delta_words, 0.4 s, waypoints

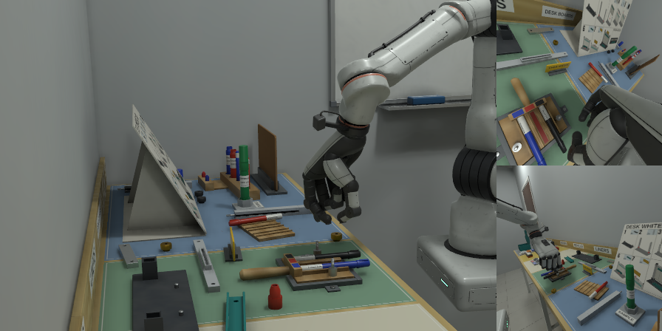R 167 409 1303, 17 96 -22, -54 28 79, 13, tips 24 42 155, 25 91 156, 9 61 105, -14 57 94, -31 55 85. Base. Camera 483, -1 21 98, 100 3 0

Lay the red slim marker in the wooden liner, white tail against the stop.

R left 35 up 1 away 37 tipaway 1 ccw 27 open 1t501500499i500500500m500500500r500500500l500500500 B500500500
